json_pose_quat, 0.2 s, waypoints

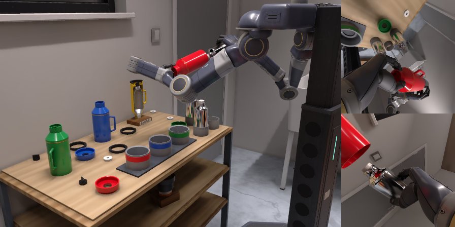R 511 -135 426, 79 -41 -46, 56 17 81, 63, tips 15 11 124, 24 90 126, 6 89 125, -11 43 56, -22 42 51. L 554 177 341, -9 -96 26, 0 26 96, 33, tips 17 -20 124, 25 -64 124, 10 -72 125, -10 -43 56, -22 -42 51. Base. Camera -586 1180 615, 72 -62 -31, -65 -76 -1
{"right": {"position": [0.511, -0.135, 0.426], "rotation": [0.491, 0.621, 0.587, 0.170], "gripper": 0.063, "thumb": [0.015, 0.011, 0.124], "index": [0.024, 0.090, 0.126], "middle": [0.006, 0.089, 0.125], "ring": [-0.011, 0.043, 0.056], "little": [-0.022, 0.042, 0.051]}, "left": {"position": [0.554, 0.177, 0.341], "rotation": [0.794, 0.606, -0.034, -0.028], "gripper": 0.033, "thumb": [0.017, -0.020, 0.124], "index": [0.025, -0.064, 0.124], "middle": [0.010, -0.072, 0.125], "ring": [-0.010, -0.043, 0.056], "little": [-0.022, -0.042, 0.051]}, "base": [0.000, 0.000, 0.000]}

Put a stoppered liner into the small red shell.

{"right": {"position": [0.511, -0.135, 0.449], "rotation": [0.492, 0.621, 0.586, 0.172], "gripper": 0.049, "thumb": [0.021, 0.062, 0.106], "index": [0.021, 0.061, 0.123], "middle": [0.005, 0.061, 0.119], "little": [-0.021, 0.041, 0.051]}, "left": {"position": [0.554, 0.178, 0.363], "rotation": [0.794, 0.606, -0.035, -0.023], "gripper": 0.000, "thumb": [0.021, -0.068, 0.105], "index": [0.020, -0.038, 0.116], "middle": [0.005, -0.042, 0.116], "ring": [-0.010, -0.042, 0.057], "little": [-0.021, -0.041, 0.051]}}
